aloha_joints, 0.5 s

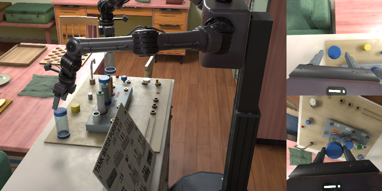R joints 124 0 -132 67 -65 47 -49, 584 -40 309, 0 -1 -100, -40 91 0, 57. L joints 97 31 -113 51 -56 11 -71, 725 306 188, 37 -5 -93, -12 -99 0, 72. Torso joints 838. Base. Camera 179 1505 922, 13 -86 -49, -99 -15 0
[1.691, 0.549, -1.977, 0.893, -0.984, 0.184, -1.245, 0.66, 2.171, -0.004, -2.298, 1.167, -1.142, 0.822, -0.862, 0.52, 0.838, 0.000, 0.000, 0.000]

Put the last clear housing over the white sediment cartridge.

[1.679, 0.551, -1.974, 0.886, -0.974, 0.181, -1.235, 0.66, 1.989, 0.005, -2.250, 1.121, -1.123, 0.656, -0.967, 0.48, 0.838, 0.000, 0.000, 0.000]
